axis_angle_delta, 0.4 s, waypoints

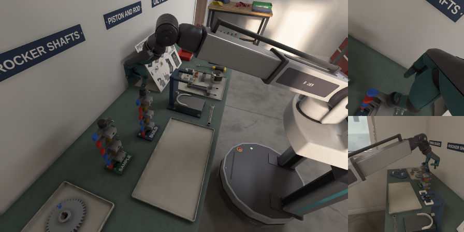R 802 328 268, -1 14 -99, 100 -3 -1, 18, tips 15 22 122, 15 74 123, 7 36 86, -9 31 79, -18 32 70. Base. Camera 499 749 624, 22 -66 -72, -93 -36 4

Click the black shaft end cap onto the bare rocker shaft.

position: -1.8 0.0 0.5; rotation: -0.01 -1.00 -0.02 0.7; gripper: 2.1; thumb: -0.1 -0.1 0.0; index: 0.0 0.0 0.0; middle: 0.0 0.0 0.0; ring: 0.0 0.0 -0.1; little: 0.0 0.0 0.1
base: 0.0 0.0 0.0
